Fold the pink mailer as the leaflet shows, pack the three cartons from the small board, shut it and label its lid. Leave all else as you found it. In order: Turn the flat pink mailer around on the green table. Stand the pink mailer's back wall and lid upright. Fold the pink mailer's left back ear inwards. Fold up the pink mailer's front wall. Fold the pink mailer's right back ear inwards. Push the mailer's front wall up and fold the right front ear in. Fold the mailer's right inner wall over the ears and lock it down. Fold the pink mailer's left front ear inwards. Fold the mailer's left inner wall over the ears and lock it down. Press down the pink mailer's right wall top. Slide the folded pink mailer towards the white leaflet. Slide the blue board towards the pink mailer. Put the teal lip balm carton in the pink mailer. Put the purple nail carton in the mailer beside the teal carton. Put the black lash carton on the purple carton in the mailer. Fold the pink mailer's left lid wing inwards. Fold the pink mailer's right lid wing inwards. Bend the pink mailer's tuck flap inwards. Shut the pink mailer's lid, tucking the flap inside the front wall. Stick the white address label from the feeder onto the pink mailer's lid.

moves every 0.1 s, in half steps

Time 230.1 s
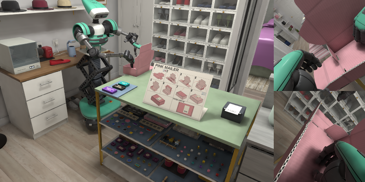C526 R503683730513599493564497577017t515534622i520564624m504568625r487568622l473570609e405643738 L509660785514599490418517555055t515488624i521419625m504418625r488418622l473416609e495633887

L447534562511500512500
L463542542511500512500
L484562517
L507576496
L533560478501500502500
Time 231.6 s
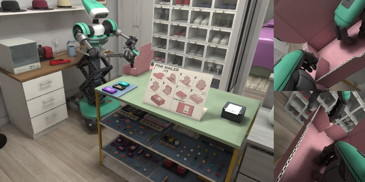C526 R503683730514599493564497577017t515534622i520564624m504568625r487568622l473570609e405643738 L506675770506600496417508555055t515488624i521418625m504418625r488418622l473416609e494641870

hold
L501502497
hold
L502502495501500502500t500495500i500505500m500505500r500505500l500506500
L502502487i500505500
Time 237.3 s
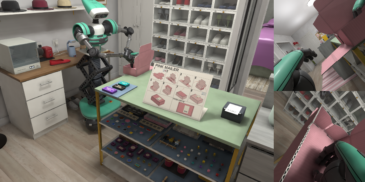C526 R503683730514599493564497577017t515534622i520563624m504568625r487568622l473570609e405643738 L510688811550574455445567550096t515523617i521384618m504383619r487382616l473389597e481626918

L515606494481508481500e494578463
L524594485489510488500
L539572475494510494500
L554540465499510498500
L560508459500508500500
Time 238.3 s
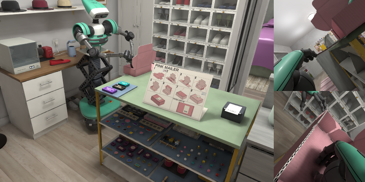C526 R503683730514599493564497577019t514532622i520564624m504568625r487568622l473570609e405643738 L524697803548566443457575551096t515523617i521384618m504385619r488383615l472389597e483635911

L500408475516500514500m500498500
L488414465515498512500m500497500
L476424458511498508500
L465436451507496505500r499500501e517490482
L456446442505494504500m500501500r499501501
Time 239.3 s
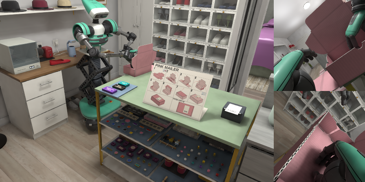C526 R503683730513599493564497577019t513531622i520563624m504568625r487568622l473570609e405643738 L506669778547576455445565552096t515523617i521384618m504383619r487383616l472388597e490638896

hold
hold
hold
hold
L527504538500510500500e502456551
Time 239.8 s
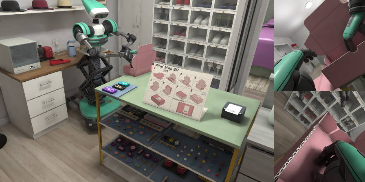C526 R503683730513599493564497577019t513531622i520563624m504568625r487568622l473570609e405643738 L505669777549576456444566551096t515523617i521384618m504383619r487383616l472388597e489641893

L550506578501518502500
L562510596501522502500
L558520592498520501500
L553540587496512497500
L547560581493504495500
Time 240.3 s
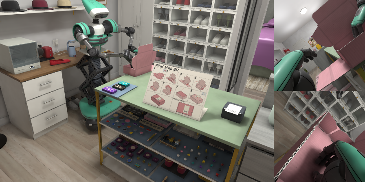C526 R503683730514599493564497577019t513531622i520563624m504568625r487568622l473570609e405643738 L517674799542575448453566558096t515523617i521384618m504383619r487383616l472388597e484622916

L539580561491502491500
L530592539488504490500
L520604521486506491500
L515612510485506490500e501570463
L512612498488506490500e501576450
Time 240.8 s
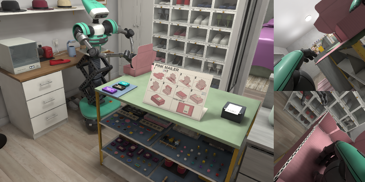C526 R503683730514599493564497577019t513531622i520563624m504568625r487568622l473570609e405643738 L524698809545565440461576552096t515523617i521384618m504383619r487383616l472388597e482631914

L518600483492506493500e501574443
L538572462496506497500
L557538445500506500500
L561504448501506502500
L549480460503506501500
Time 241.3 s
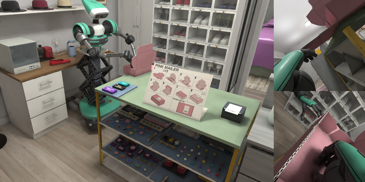C526 R503683730513599493564497577019t513531622i520563624m504568625r487568622l473570609e405643738 L533713800543561434466579551096t515523617i521384618m504383619r487383616l472388597e484644899

L532454474504506503500
L517436484504504503500
L509428491506504503500
L503424492510504506500
L499414489515502508500
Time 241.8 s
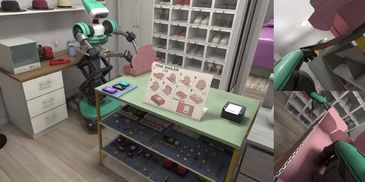C526 R503683730513599493564497577019t513531622i520563624m504568625r487568622l473570609e405643738 L538700797539565435467576556096t515523617i521384618m504384619r487383616l472388596e487636904

L490412485519500510500m500499499
L478414475516498509500
L467422468511498508500e510456511
L457434457507496505500e515466494
L451444449506494503500e517480482
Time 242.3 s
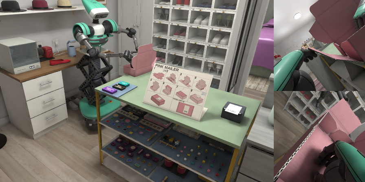C526 R503683730513599493564497577019t513531622i520563624m504568625r487568622l473570609e405643738 L531676790535575444460566564096t515523617i521384618m504383619r487383616l472387596e489624909

L441460443506494503500e518496470
L437472441504492503500e518510461
L433486438500488500500e518526448
L435498442497484499500e516538440
L457502462499488498500l500499499
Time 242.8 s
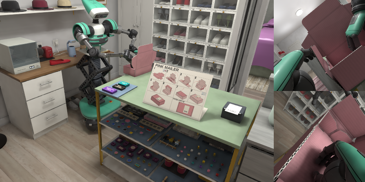C526 R503683730513599493564497577019t513531622i520563624m504568625r487568622l473570609e405643738 L516669777538576448455565561096t515523617i520384618m504383619r487383616l472387596e494628898

hold
Li502500500
hold
L501502497499498498500
L495496496499486498500
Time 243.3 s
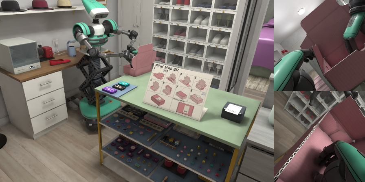C526 R503683730513599492564497577019t513531622i520563624m504568625r487568622l473570609e405643738 L513669774542575449452566558096t515523617i521383618m504383619r487383616l472388597e494630895

L491490491497476499500
L491494471504480503500
L496502450509490509500
L518496441518500517500
L537488442526506523500
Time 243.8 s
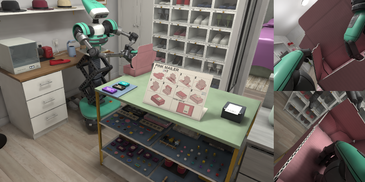C526 R503683730514599492564497577019t513531622i520563624m504568625r487568622l473570609e405643738 L513668767543580459442560555096t515523617i520383617m504383619r487383616l472388597e496633883

L544486443527510526500e523458445
L542496446527512526500i503501501
L527508461526516524500
L511518478526520524500
L500522487527522522500
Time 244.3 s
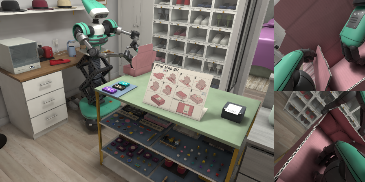C526 R503683730514599492564497577019t513531622i520563624m504568625r487568622l473570609e405643738 L520668757520595476440531573096t515523617i522383618m504383619r487383616l472387596e500624872

L498522488526524520500
L493522486527524517500
L490520485526524516500i501501501m500500501
L487522489529522516500i499501500m500502501e500480457
L489526492530518518500i498500500m501503502e498482454
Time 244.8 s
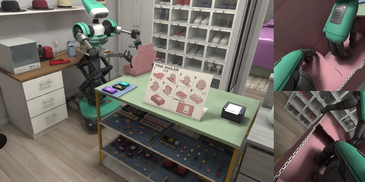C526 R503683730514599492564497577019t513531622i520563624m504568625r487568622l473570609e405643738 L517673755504600494452507588096t515523617i523384618m504381618r487383616l472387596e501619863

L493524495531512515500
L497526499531502515500
L506520506523492513500r500504502
L512512514514486509500m500499499
L508506523504502503500r499505502
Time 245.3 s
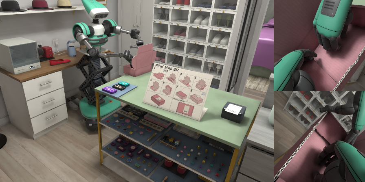C526 R503683730514599493564497577019t513532622i520564624m504568625r487568622l473570609e405643738 L516677757492598516456482588096t515523617i521384618m504384620r488380614l473387596e500618854

L507504530497522499500r499504502l498499499
L511506530494532497500l498499499
L519510524492532497500r499503501l497499499
L516510514495520498500
hold
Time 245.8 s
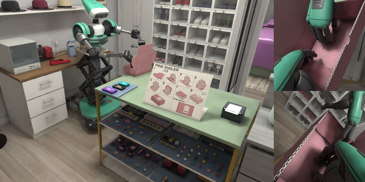C526 R503683730514599493564497577019t513532622i520564624m504568625r487568622l473570609e405643738 L517678763497599513477487596096t515523617i521384618m504383619r488382615l473385594e501619862

Ll497499499
Ll497499499
L508504503501500502500t500498502i500504503m500503502r499504502l498503502
L514504504498512501500t500492505i500510506m500508505r499508505l499508506
L519504506496524502500t500489506i500514507m500512506r499512506l499511508
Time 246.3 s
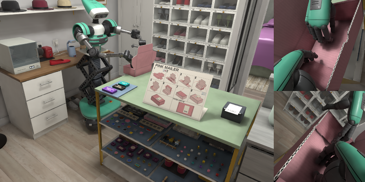C526 R503683730514599493564497577019t513532622i520564624m504568625r487568622l473570609e405643738 L519678763499599512484488598096t515519620i521389622m504388622r488385617l473390598e501619863

L520504508494530501500t500490505i500516505m500512505r500512505l499513508
L518506509494532501500t500489503i500513502m500512502r500512503l499513508
L518508509494532501500t500488502i500510500m500510501r500498499l498501501e500504504
L518508509494532501500i500510500m500512500
L517508507495532503500t500497500i500511500m500512500
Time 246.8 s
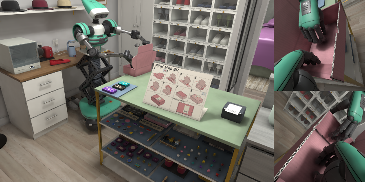C526 R503683730514599493564497577019t513532622i520564624m504568625r487568622l473570609e405643738 L522678764501600506512494599083t515503625i521408625m505402625r488390619l473396602e501621863

L515510503493534504500t500495500i500512500m499500500
L513510502493534504500t500490500i500510500r500499500
L511510503494534501500t500488500i500498500
L510510502496536502500t500489500i500498500m500498500
L509510500498536501500t500489500
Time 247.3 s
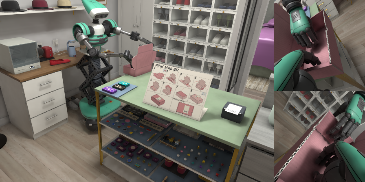C526 R503683730514599493564497577019t513531622i520563624m504568625r487568622l473570609e405643738 L524680765500600500545500589067t515489625i521412625m504402625r488388619l472395602e499624858

L507510496500536500500t500498500i500504500m500501500r500501500
L505510493500534500500t501489499i500511500m500505500r500502501l500501500
L503510485500532500500t502478496i500518499m500509500r500504501l500501501
L501508477502528499500t502469493i500521498m500510500r500504501
L500506482502518499500t502477494r500504501l500498499
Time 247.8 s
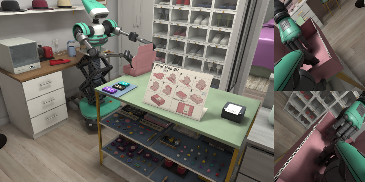C526 R503683730514599493564497577019t513531622i520564624m504568625r487568622l473570609e405643738 L524681762500600500568500573030t517463621i521426625m504411625r488392620l472396603e496624844

Lt501480492i499521495m500515498r500502501l500499500
Lt498523504i500497501m500512500r499523503l500524507
Lt497527504i500496501
Lt498517504i500498501m500500501r500501500l500503502
L503504496m500504500r501495499l500488497
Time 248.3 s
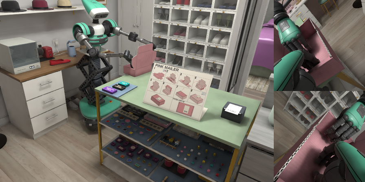C526 R503683730514599493564497577019t513531622i520564624m504568625r487568622l473570609e405643738 L524681762500600500569500573046t514484625i521423626m504423625r487407623l471410609e495623842

L502504495t501484498i500508499m500503499r501499499l501492498
Lt503471493i499515497m500507498r500512499l501506502
L502504495t504464487i499520495m500509497r500516500l501513502
Lt503474489r500517500l500516501
Lt502477490i500519495m500509499r500517500l500517500
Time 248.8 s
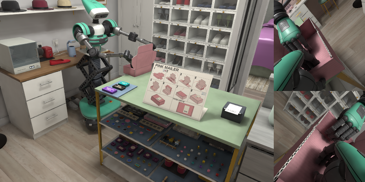C526 R503683730513599493564497577019t513531622i520563624m504568625r487568622l473570609e405643738 L524681761500600500569500573020t516464621i521429625m504428624r488421622l473418609e495623841

Lr500513500l500513500
Lt502477490i499520495l500509500
Lt503475488i499520494m501510497r500505498l500506500
Lt503473488r500506498l500504500
hold
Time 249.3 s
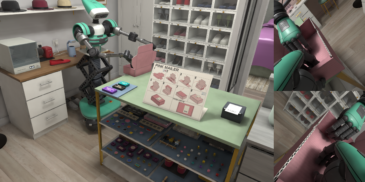C526 R503683730513599492564497577019t513531622i520563624m504568625r487568622l473570609e405643738 L524682761500600500569500573012t516462621i521435624m504434623r487434621l473433609e495623841

L500504496t503473488i499517495m500507499r500502500l500502500
L496506493m500505500r500502500l500503500
L496512493i499513496m500505499r500502500
L495516491t503475488i499513496m500505499r500503499l500503500
L496520493r500503500
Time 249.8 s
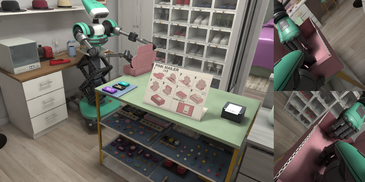C526 R503683730513599492564497577020t513531623i520563624m504568625r487568622l473570609e405643738 L525682762500600500568500573005t516459621i520440624m504439623r487438620l473437609e495623842

hold
Li500514495m500505499
Lr501503499
Li500515495m500506498l500502500
Lt502480491i500511496m500504498l500501500
Lt501493498i500504499m500501500r499500500
